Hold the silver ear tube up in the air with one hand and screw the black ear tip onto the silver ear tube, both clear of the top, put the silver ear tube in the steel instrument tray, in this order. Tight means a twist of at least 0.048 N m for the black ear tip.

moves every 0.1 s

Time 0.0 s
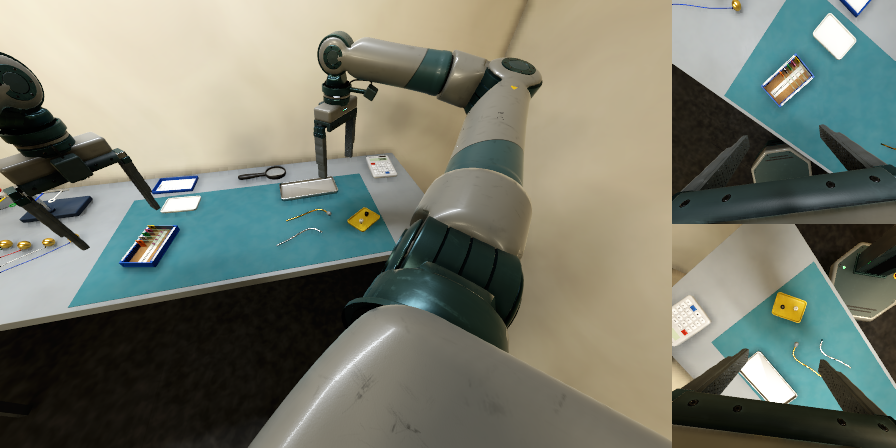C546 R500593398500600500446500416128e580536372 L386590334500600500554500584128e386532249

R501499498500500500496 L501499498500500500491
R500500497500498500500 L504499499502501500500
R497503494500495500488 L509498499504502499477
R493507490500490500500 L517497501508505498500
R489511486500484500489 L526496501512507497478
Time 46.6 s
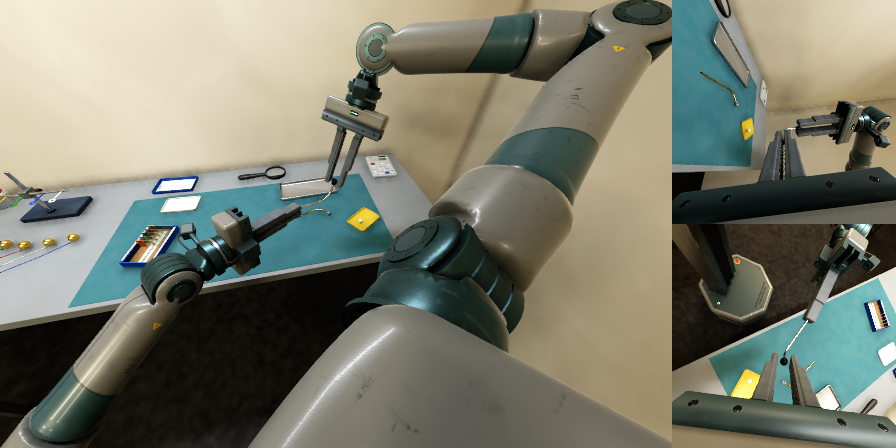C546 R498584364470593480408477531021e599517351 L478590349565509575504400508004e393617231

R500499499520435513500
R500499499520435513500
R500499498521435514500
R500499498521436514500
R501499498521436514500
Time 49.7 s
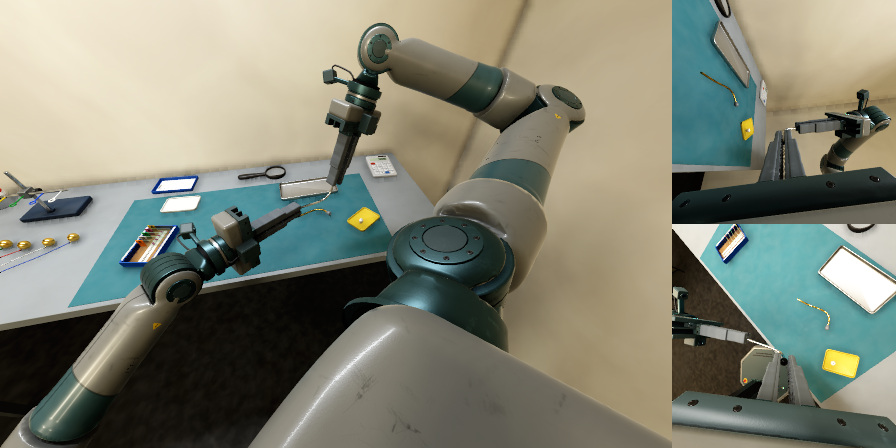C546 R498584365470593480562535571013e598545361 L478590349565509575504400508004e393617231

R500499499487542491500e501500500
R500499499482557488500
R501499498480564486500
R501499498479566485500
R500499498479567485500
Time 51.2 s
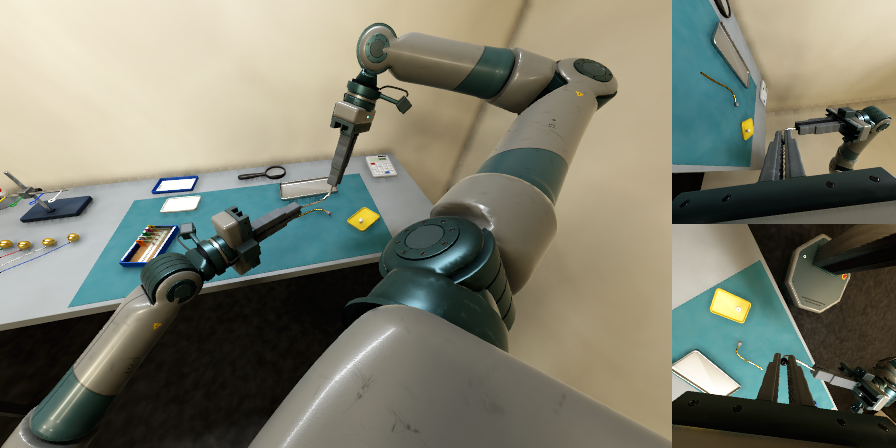C546 R498584365471593480461469413013e599534358 L478590349565509575504400508004e394617231

R500499498479567485500
R500499499479567485500
R500499498479568485500
R500499499479568486500
R501498498479568486500
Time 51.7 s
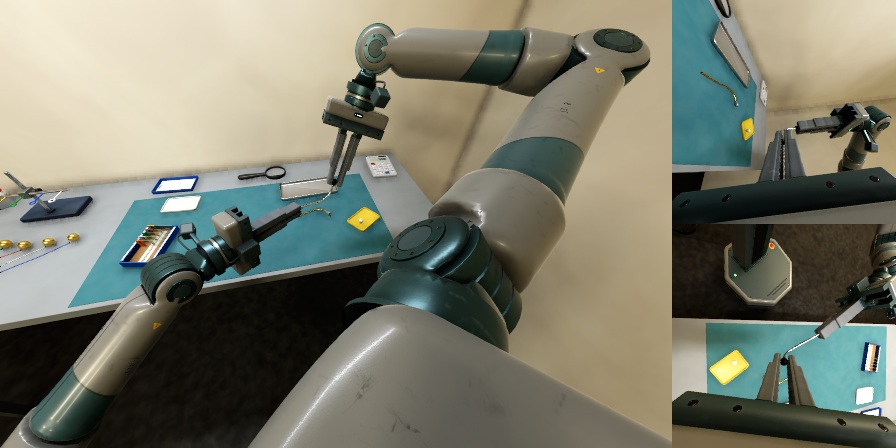C546 R498584364471593479404471505013e599525354 L478590349565509575504400508004e394617231

R500498499479567486500
R500499499479567485500
R500499499479567485500
R500499499479567485500
R500498498479568486500
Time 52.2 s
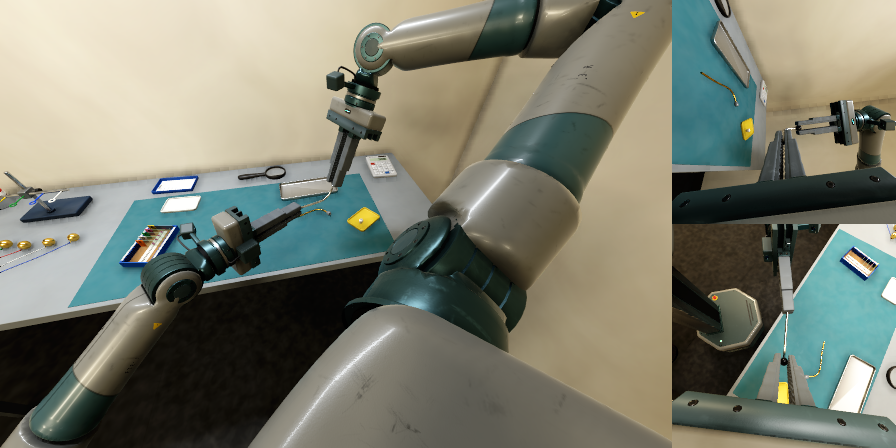C546 R498584364471593479450504586013e596507348 L478590349565509575504400508004e393617231

R500498499479568486500
R501499499480564486500
R501499499486546490500
R500499499493525494500
hold
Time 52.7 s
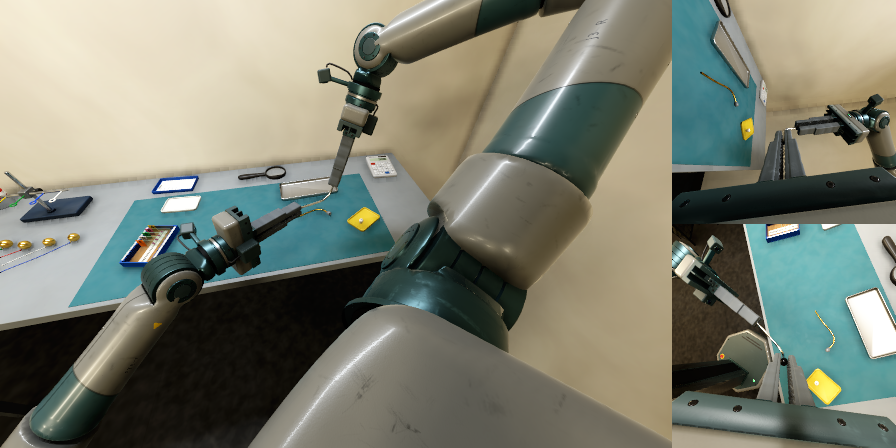C546 R498584365470593479518527595013e589490341 L478590349565509575504400508004e394617231

hold
hold
hold
R501499499500500500510
R501499499500500500508
hold
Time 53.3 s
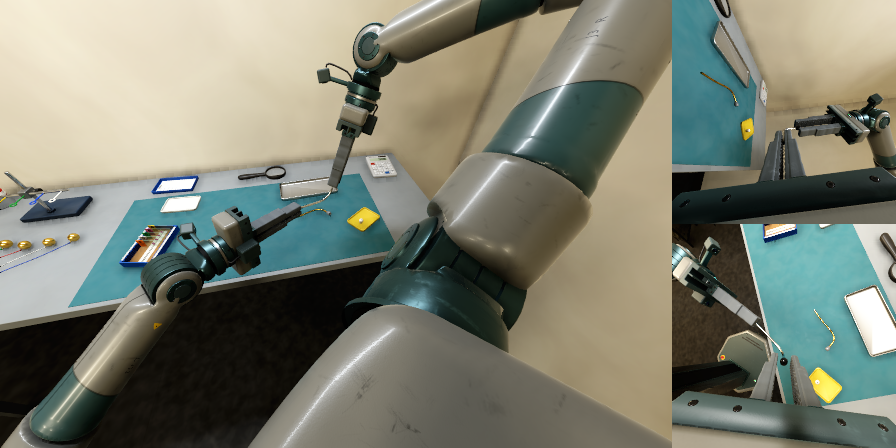C546 R498584365470593479519527594021e588490341 L478590349565509575504400508004e394617231

hold
R500498498504489503500
R500498498511468507500
R500499498517449511500
R501499499520438513500
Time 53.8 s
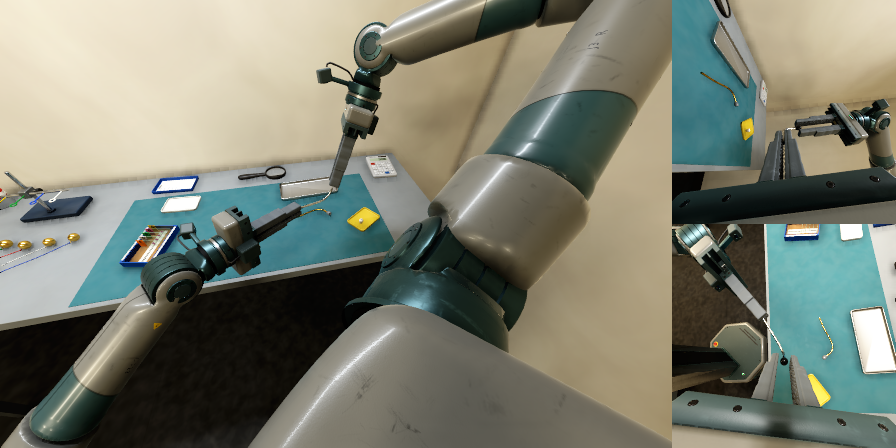C546 R498584365470593480490518598021e592496343 L478590349565509575504400508004e394617231

R501500499521435514500
R500499499521434514500
R500499498521433514500
R500499498521433514500
R500499499521433514500
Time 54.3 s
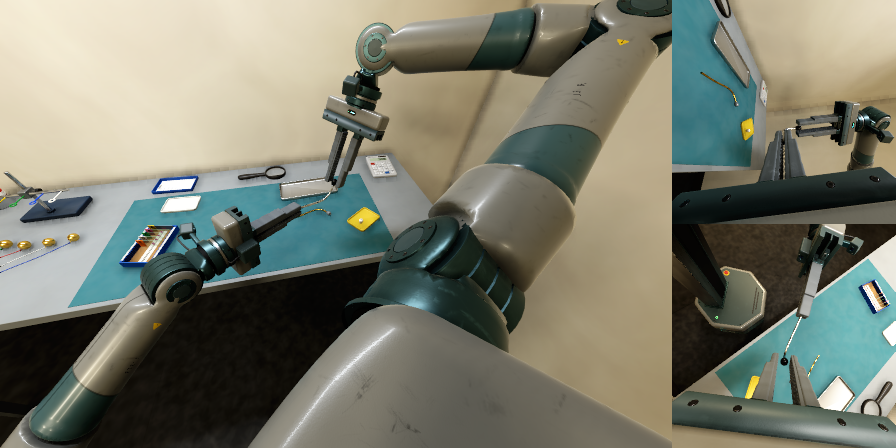C546 R498584364470593479414483548021e599517351 L478590349565509575504400508004e393617231

R500499499521433514500
R500499499522433514500
R500499498522433514500
R500499498522433514500
R500499498521433514500
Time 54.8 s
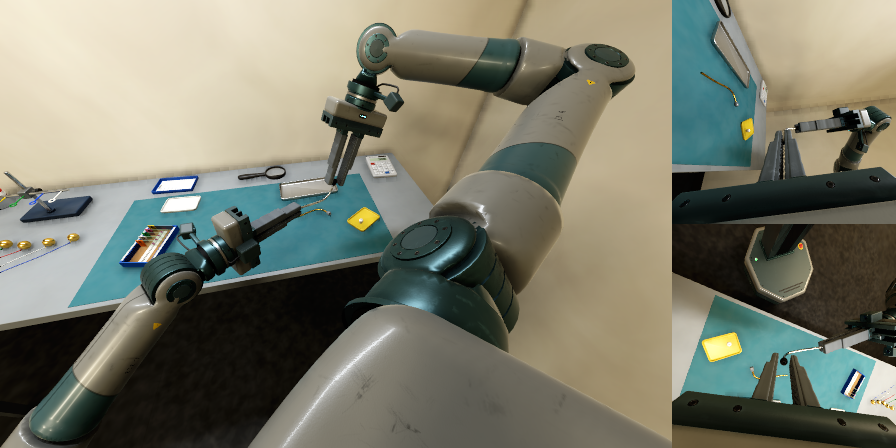C546 R498584364470593480420464451021e600530356 L478590349565509575504400508004e393617231

R500499499521433514500
R500499499521433514500
R501499499522433515500
R501499499522433515500
R501499498522433515500
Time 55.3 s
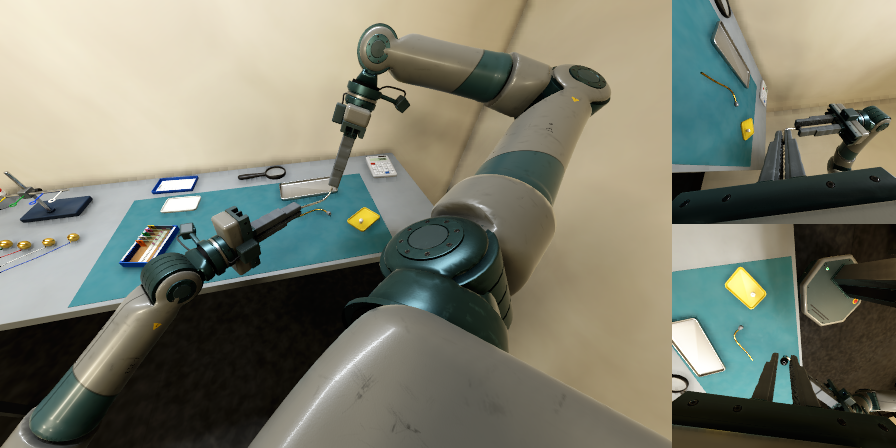C546 R498584365470593480504480402021e599537358 L478590349565509575504400508004e394617231

R500499498522433514500
R500499498522433514500e496514506
R500499499522433514500
R500499499522432514500
R500499499521432515500
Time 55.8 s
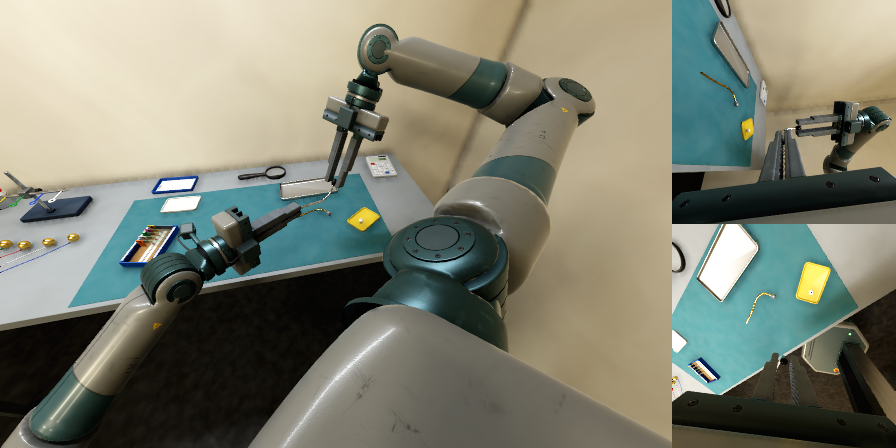C546 R498584365470593480584516448021e598542360 L478590349565509575504400508004e394617231

R500499498521433515500
R500499498521433515500
R501499498522433515500
R501499499522433515500
R500498499518445512500
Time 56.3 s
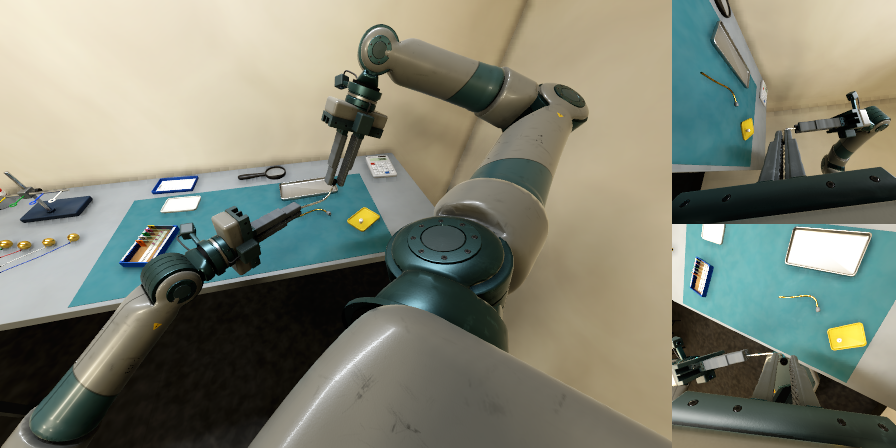C546 R498584364470593479582536545021e598544361 L478590349565509575504400508004e394617231

R500499499511465507500
hold
hold
R500498498501499501496
hold
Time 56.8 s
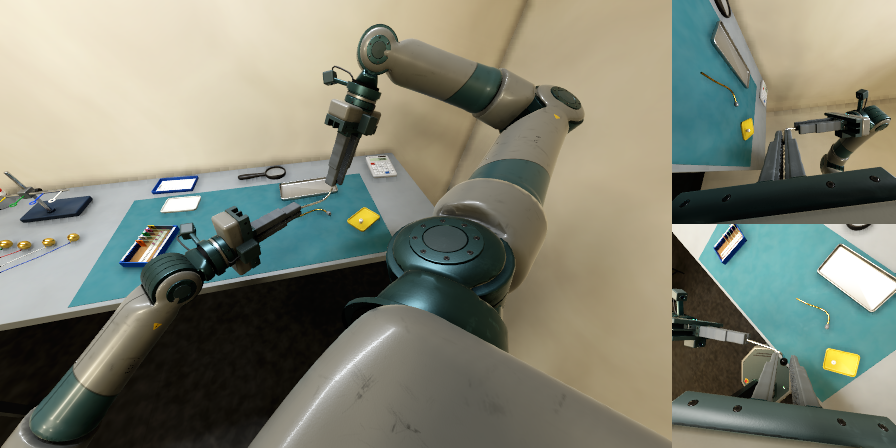C546 R498584365470593479561535571021e598545361 L478590349565509575504400508004e394617231

hold
R500499499500500500496
hold
R500499499500500500497
hold
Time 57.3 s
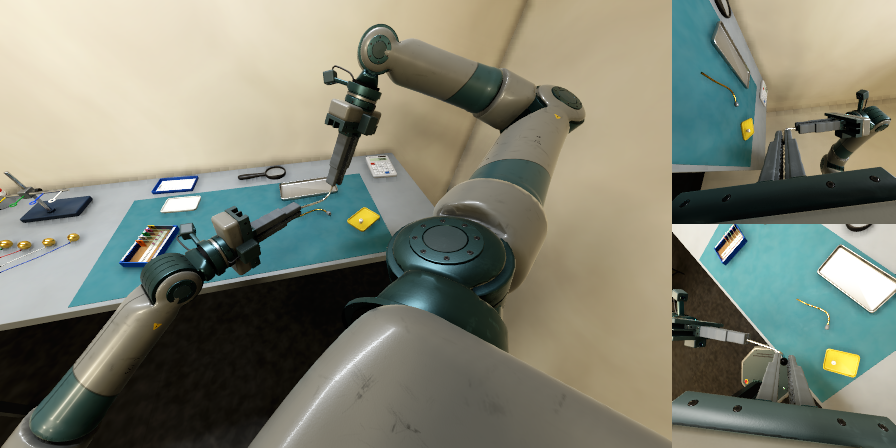C546 R498584365470593479561535571013e598545361 L478590349565509575504400508004e394618231

R501499498500500500497
R501499498497511497497e500502501
R500499498490532493497
R500499499484551489497
R500499499480562487497
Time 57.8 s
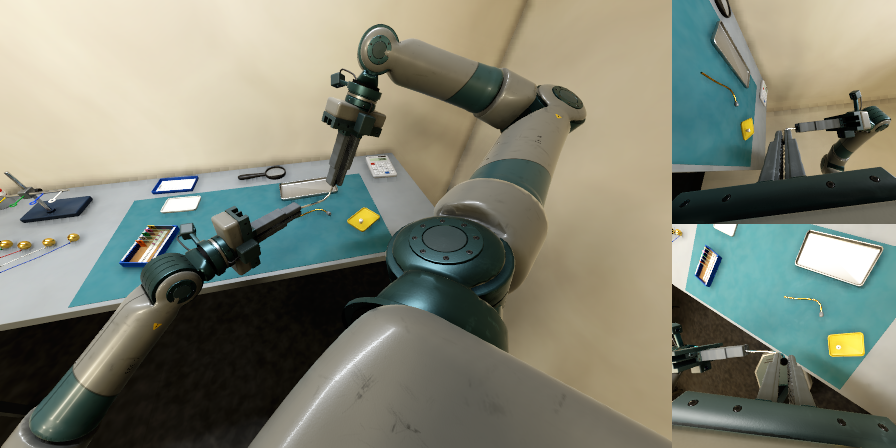C546 R498584364470593480585536539013e598545361 L478590349565509575504400508004e393617231

R500499499479566486506
R500499498479567485500e499495500
R500499498479567485500
R500499498479567485500
R501499498479567485500
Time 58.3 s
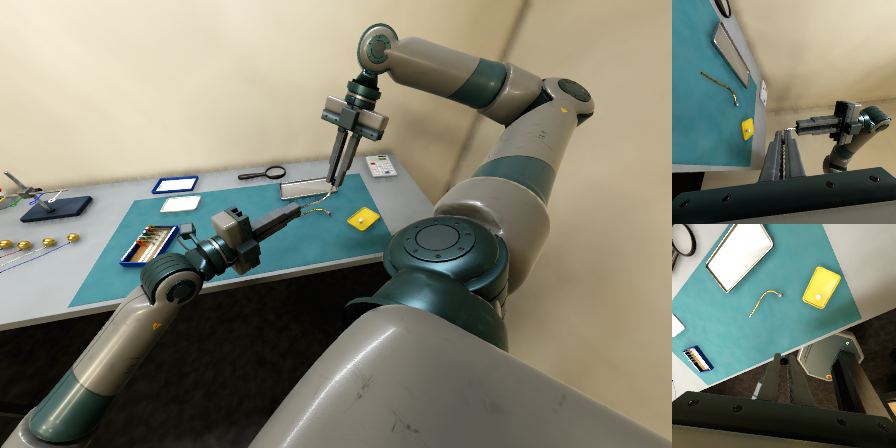C546 R498584364471593480581513443013e598542360 L478590349565509575504400508004e394617231

R501499498479567485500e500493499
R500499499479568486500
R500499499479568486500
R500499499478568486500
R500499498478567485500
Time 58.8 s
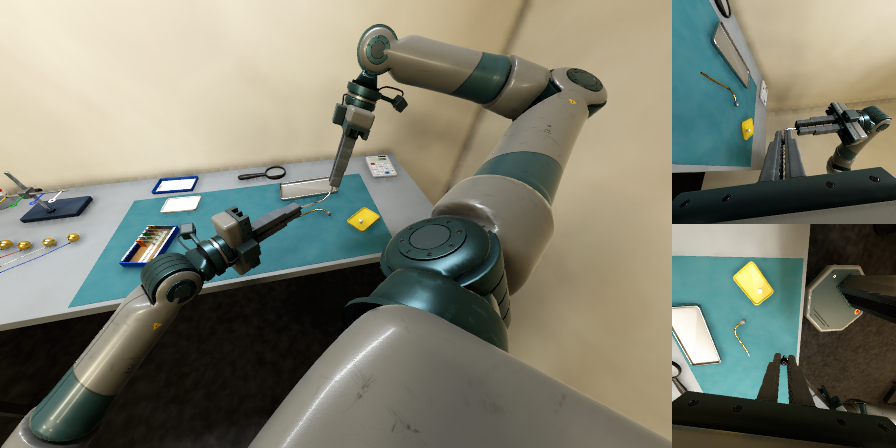C546 R498584365470593480498478403013e599538359 L478590349565509575504400508004e393617231

R500499498479567485500e501488497
R500499499479567485500
R500499499479568485500
R500499499479568486500
R500499498479568486500e500480493
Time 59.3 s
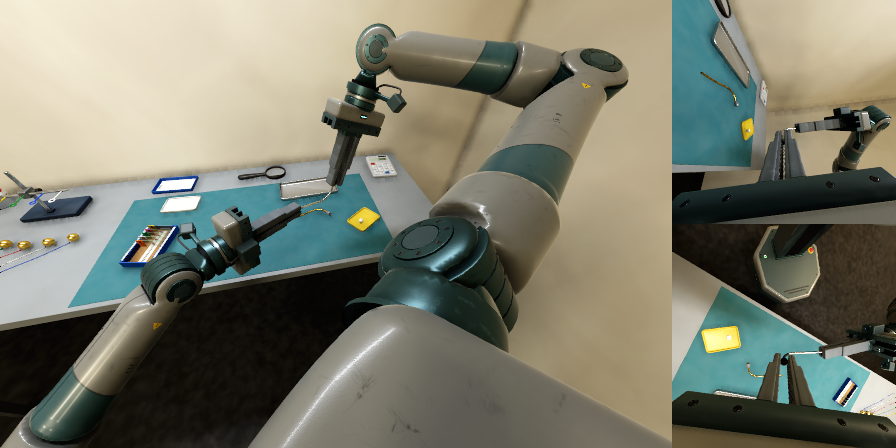C546 R498584364471593479416464458013e599531357 L478590349565509575504400508004e394617231

R500499498479567486500
R500499498479567485500
R500499499479567485500
R500499499479567485500
R500499499479568486500
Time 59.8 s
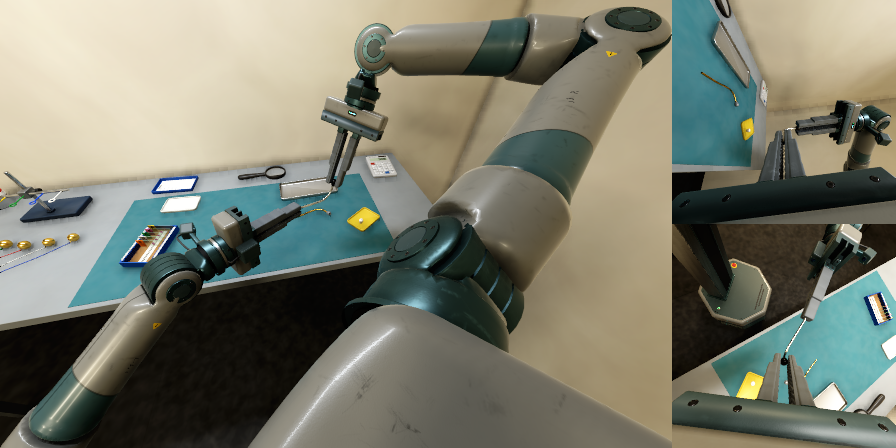C546 R498584364471593479417486554013e599519352 L478590349565509575504400508004e393617231

R500498498479568486500
R501498498479568486500
R500499498479567485500
R500499499479567485500
R500499499483556488500
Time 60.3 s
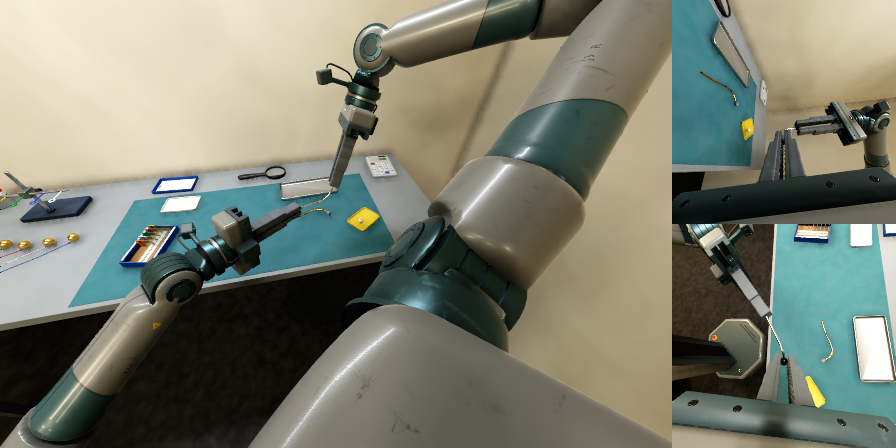C546 R498584364470593479499522598013e593499345 L478590349565509575504400508004e393617231

R500499499490535492500
hold
R501499499499505499500
hold
hold
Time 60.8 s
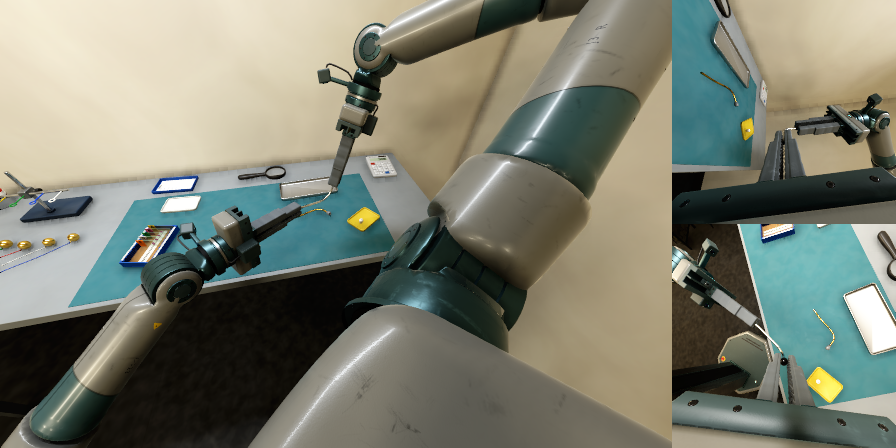C546 R498584365470593479521527594013e590492342 L478590349565509575504400508004e394617231

R500499499500500500510
R500499499500500500508
hold
hold
R500499498501497501500
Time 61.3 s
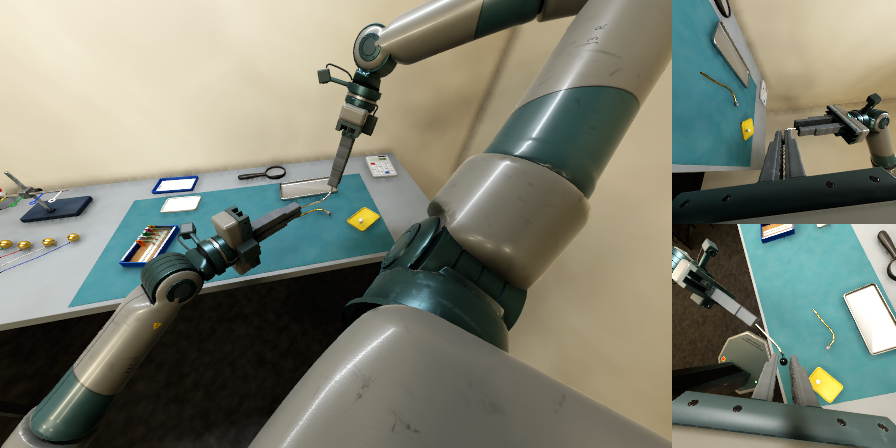C546 R498584365470593479521528594021e590492342 L478590349565509575504400508004e394617231

R500498498507480504500
R500498498513460509500
R501499499518445512500
R501500499520438513500
R501499499521436514500
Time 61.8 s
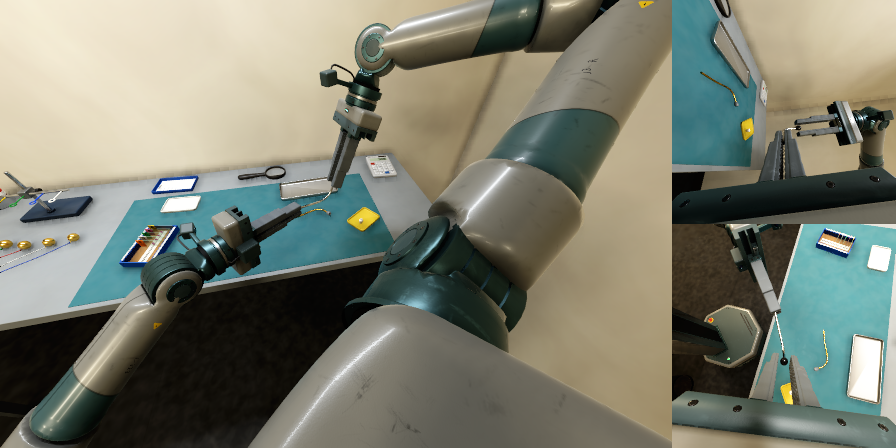C546 R498584365470593479467510594021e596505347 L478590349565509575504400508004e393617231

R500499498521436514500
R500499498520436514500
R500499498520436513500
R500499499521436513500
R500499499521436513500
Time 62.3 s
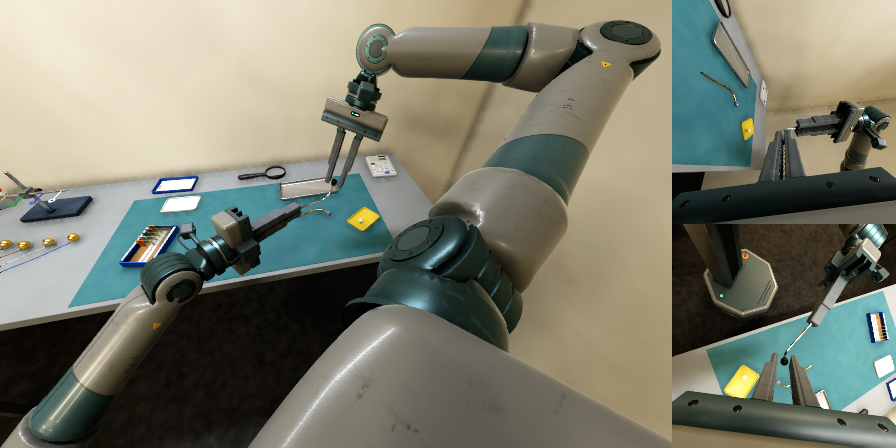C546 R498584364470593479405474519021e600523353 L478590349565509575504400508004e393617231

R500499499521435514500
R500499499521435514500
R500499499521435514500
R500499498521436513500
R500499498521436513500
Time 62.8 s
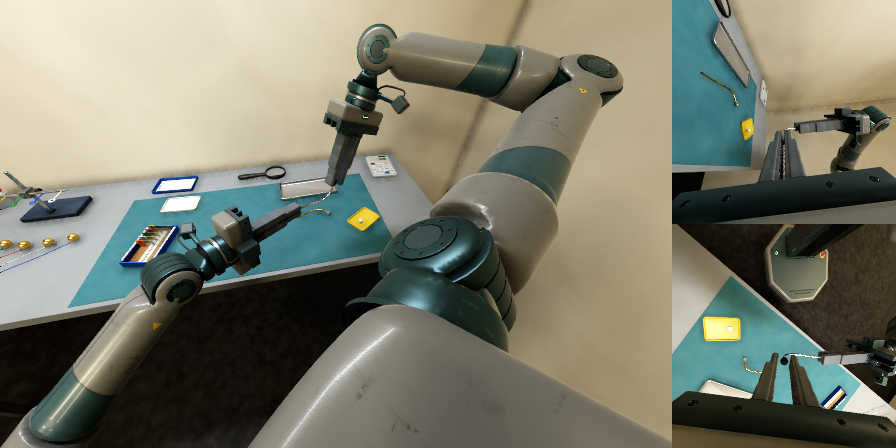C546 R498584365470593480438465430021e600533357 L478590349565509575504400508004e393617231

R500499498521436513500
R501499499521435514500
R501499499520435514500
R500499499520435514500
R500499498521436514500
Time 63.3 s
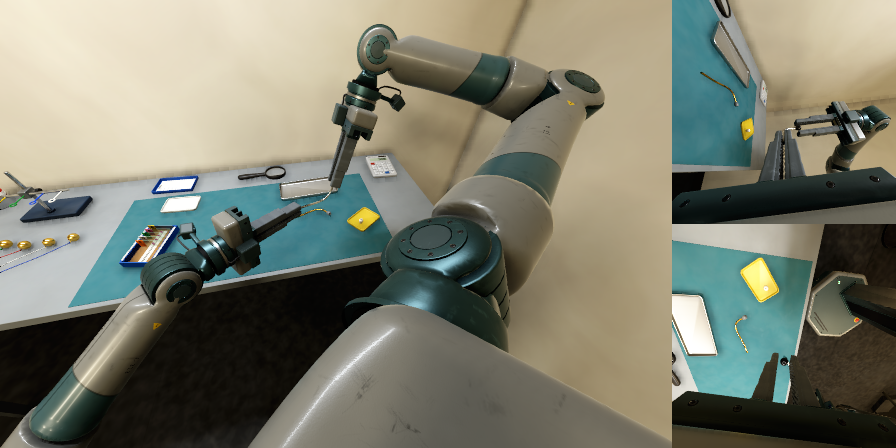C546 R498584365470593479528487405021e599538359 L478590349565509575504400508004e393617231

R500499499521436514500
R500499498520439513500e497513505
R500499498514456509500
R500499499508476505500
hold
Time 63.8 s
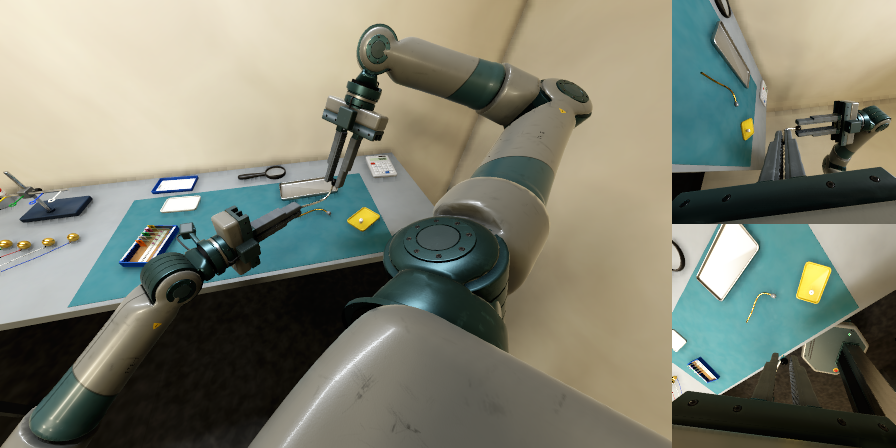C546 R498584364471593480580512441021e598542360 L478590349565509575504400508004e394617231

R501499499501497501495
hold
R501498498500500500495
hold
R500498498500501500496
hold
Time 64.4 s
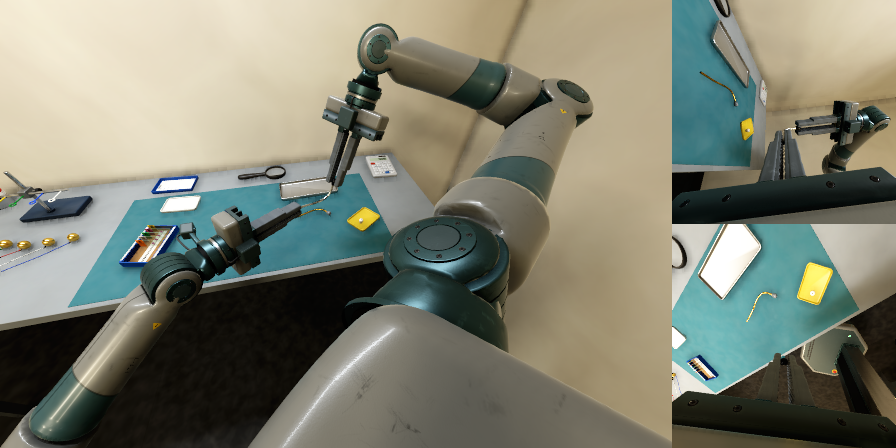C546 R498584364470593480581513442013e598542360 L478590349565509575504400508004e393617231

R500499499499503499500
R500499499494520495500
R500499499487540491500
R500499498483556488500
R501499498481562487500
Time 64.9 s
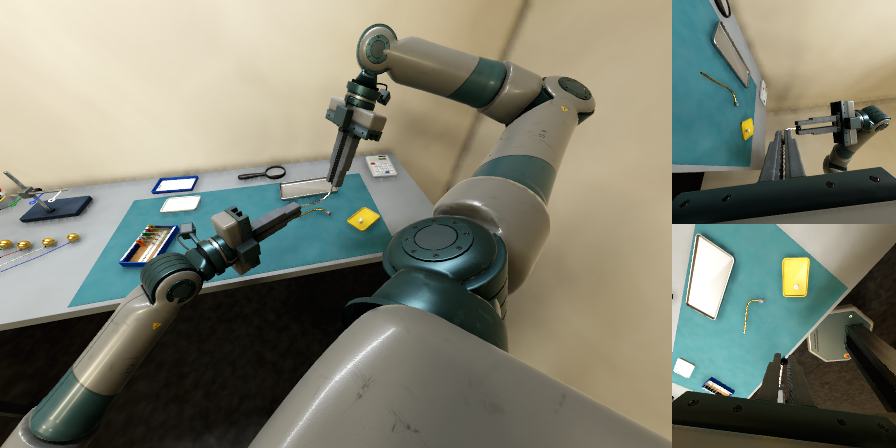C546 R498584365471593480555499417013e598541360 L478590349565509575504400508004e394617231

R501499498480564486500
R500499498479564486500
R500499499479565486500e500490498
R500499499480565486500
R500498499480565486500
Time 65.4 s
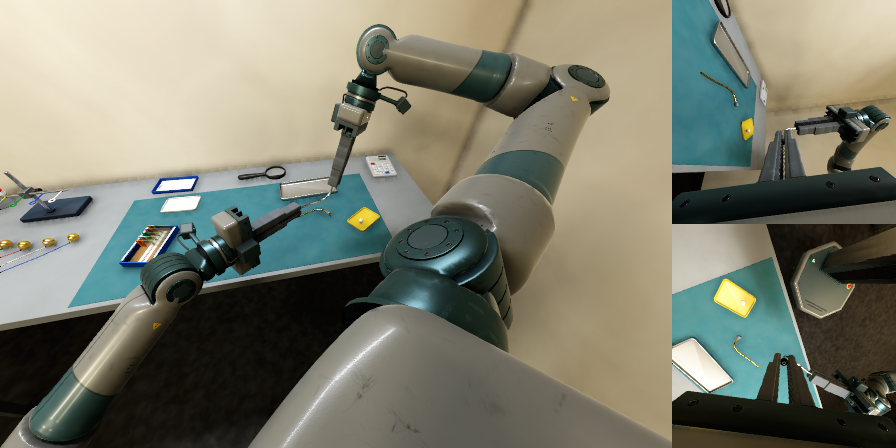C546 R498584364471593479465469411013e599536358 L478590349565509575504400508004e394617231

R500499499480565486500
R500499498480565486500
R500499499480565486500
R501499498480565486500e499479493
R501498499480565486500
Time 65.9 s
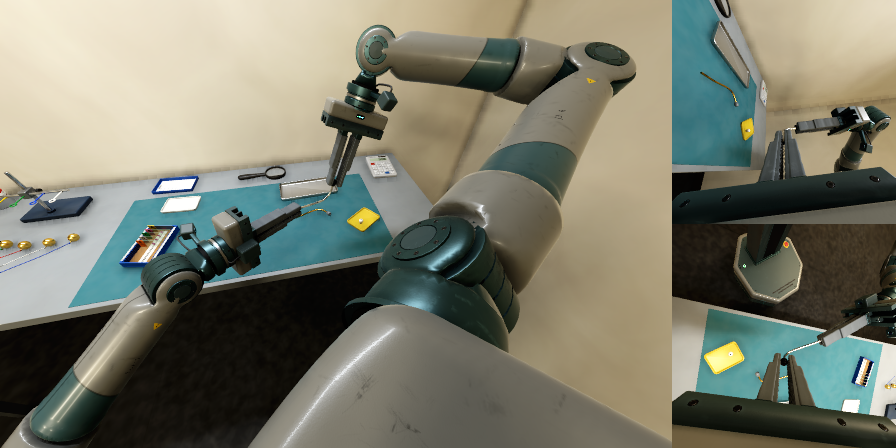C546 R498585364470593479406467487013e600528355 L478590349565509575504400508004e394618231

R501498499479565486500
R500498499479565486500
R500499499479565486500
R500499498480565486500
R500499498480565486500
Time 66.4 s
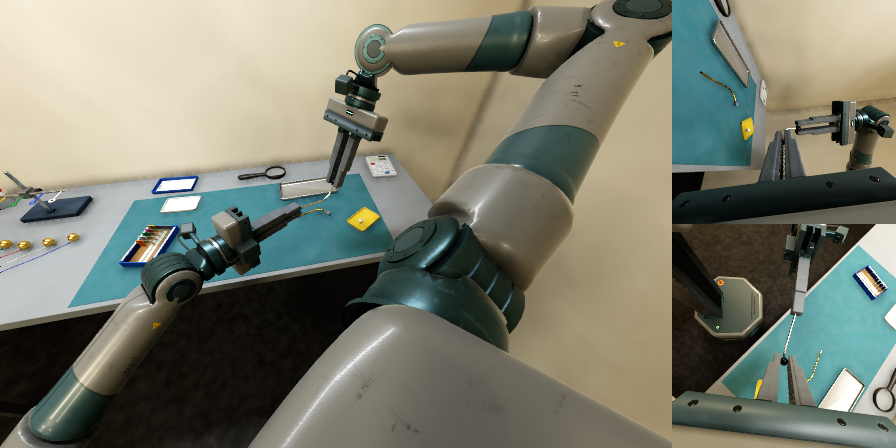C546 R498584364470593479427492568014e598514350 L478590349566509575504400508004e393617231

R500498498481561487500
R500498499486544491500
R500499499492525495500
hold
R501499499
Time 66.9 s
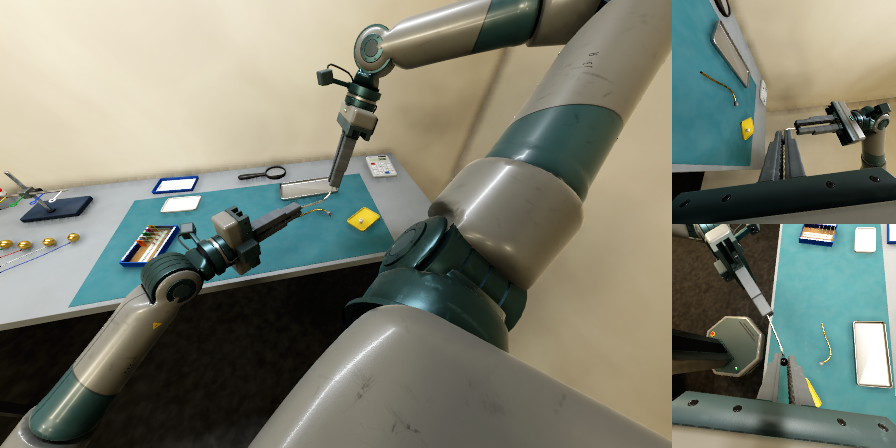C546 R498584365470593479485517597013e594502346 L478590349566509575504400508004e393617231

hold
R501499498500500500505
R500499498500500500511
hold
hold
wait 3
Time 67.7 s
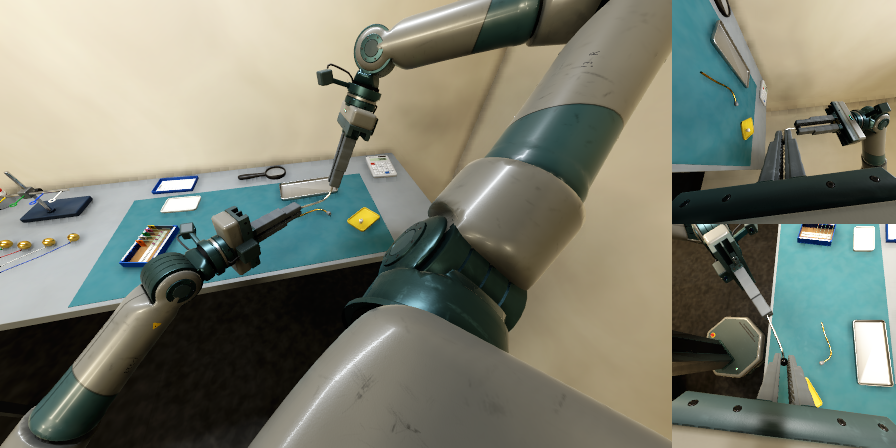C546 R498584364470593479486517597023e594502346 L478590349565509575504400508004e393617231

hold
R501498499
hold
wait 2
R502494500
R503489501500499500500 L500499499
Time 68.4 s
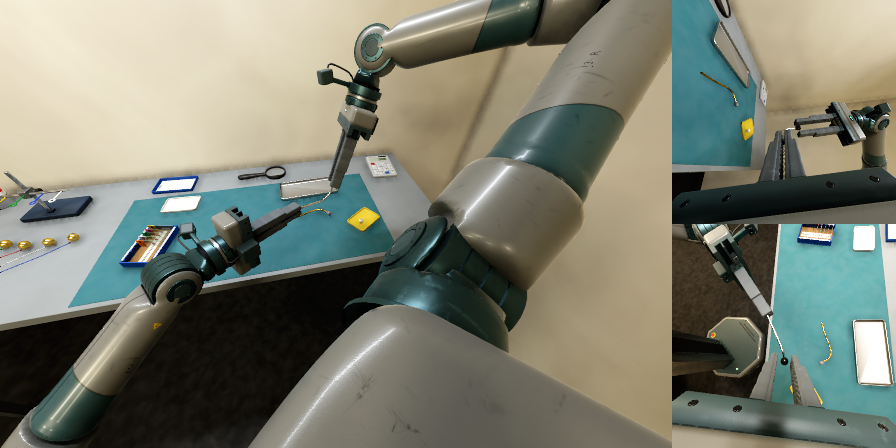C546 R498584365470593479486517597024e595502346 L478590349565509575504400508004e394617231

R503485504498497501500 L499501500502500504500
R501487506495493502500 L498503502504501508500
R496497507492489503500 L495506505507502513500
R491507508489486505500 L493507508510502516500
R487514509489483505500 L492508509511503519500
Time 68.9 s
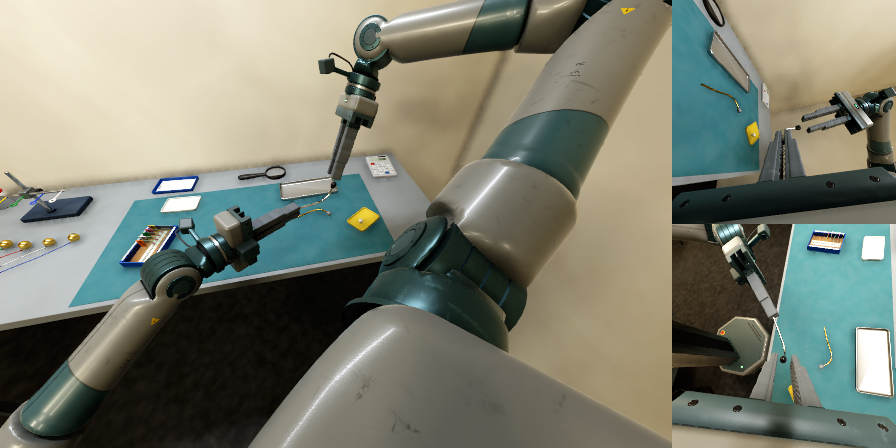C546 R498581368470590469475524594024e593508351 L476592351565512575516401501004e391613232

R486515509489481505500 L492509509512503520500
R485515507491480504500 L492508508512503521500
R485515505492481504500 L492509508511503520500
R487514503494483503500 L494507506510502517500
R490512502495487502500 L495505505508502514500
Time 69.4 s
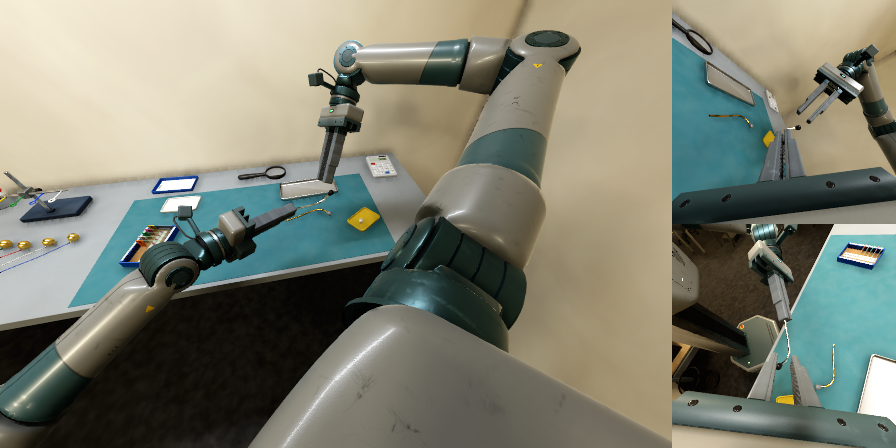C546 R491588371476583449449534579024e584528367 L473596354564518575543411484004e386603234

R492510502497489501500 L496504504506501511500
R492509501498490501500 L496503503506501510500
R492509500498490501500 L497504503506501510500
R489511500498489501500 L496505504507502511500
R487512500499487501500 L496505504507502512500
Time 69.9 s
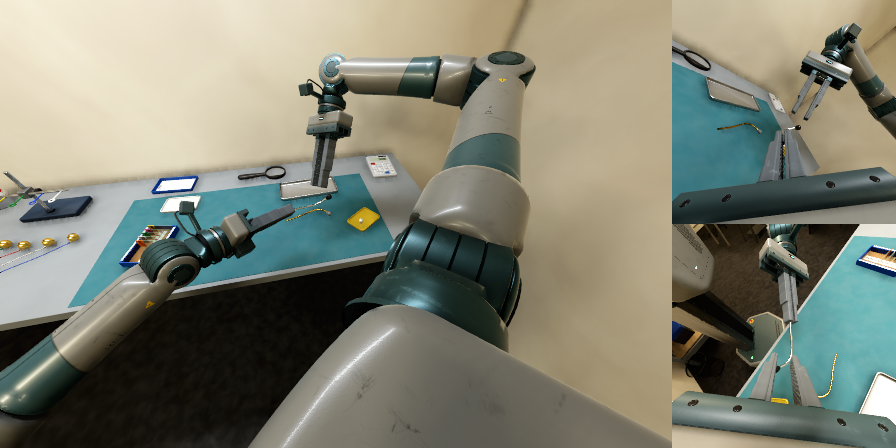C546 R488592372484580443437536569024e575533374 L471598357562521575556421476004e384599235

R483514500499485501510 L494505505508502513500
R478517501500483501500 L494507507509502516500
R474519502500481500500 L493507508510502518500
R471519503501479499500 L492508509511502520500
R472517503502481499500 L492507508510502518500
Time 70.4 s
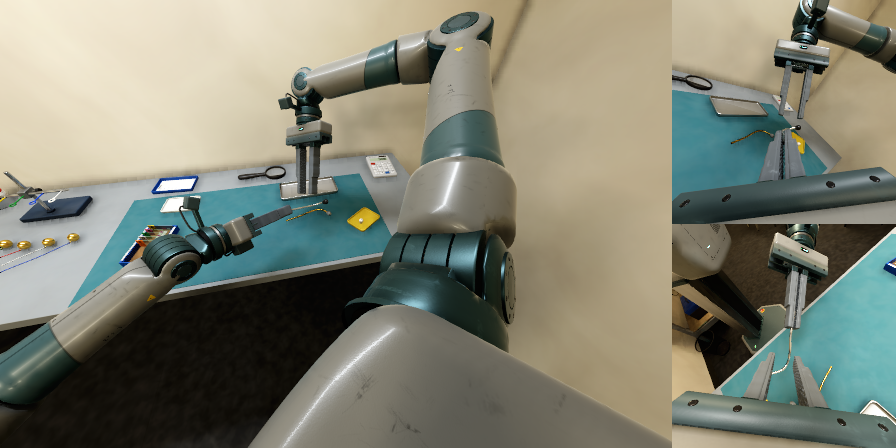C546 R479600373499580440422537550034e553520378 L469601360560525576571439464004e382593237

R478511502502485499500 L494505505508502514500
R486506501502491500500 L497503502505501509500
R493502500502495500500 L499501501503501505500
R496501499501497500500 L500500500502500503500
hold
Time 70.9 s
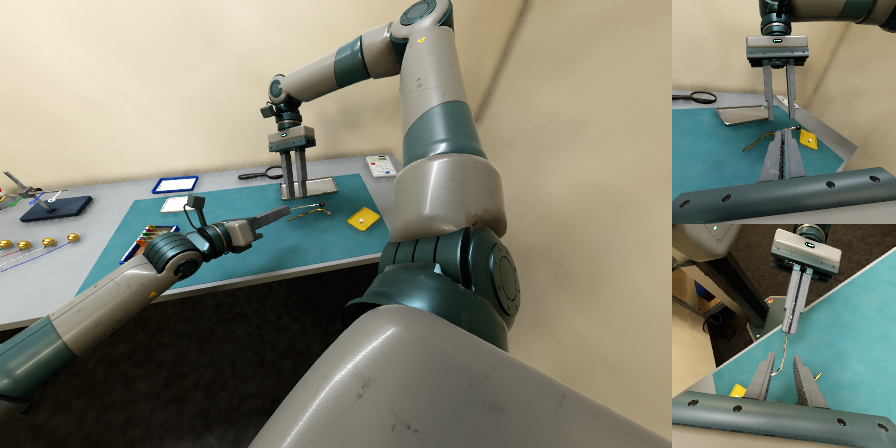C546 R473603374509581442416537539034e539517380 L467603362558527577578453459004e382590239

L500500499501500501500
R499499499
hold
hold
hold
